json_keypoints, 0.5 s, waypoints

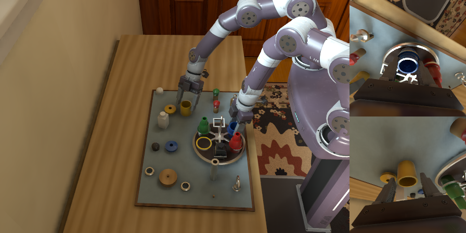R 534 -160 865, 22 38 -90, -86 51 0, 65. L 334 -26 878, 17 3 -98, -25 97 -1, 49. Base. Camera 506 795 1873, 5 -66 -75, -100 -5 -3
{"right": {"points": [507.8, -205.3, 972.8, 570.7, -181.3, 864.8, 497.6, -138.3, 865.1]}, "left": {"points": [313.1, -30.3, 996.0, 325.3, 7.2, 877.5, 342.4, -59.7, 878.2]}, "base": [0.0, 0.0, 0.000]}

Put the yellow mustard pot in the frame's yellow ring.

{"right": {"points": [507.8, -205.3, 973.0, 557.0, -173.3, 865.1, 511.5, -146.4, 865.2]}, "left": {"points": [314.5, -31.5, 996.5, 324.2, 12.6, 878.3, 343.6, -65.1, 878.0]}, "base": [0.0, -0.1, 0.000]}
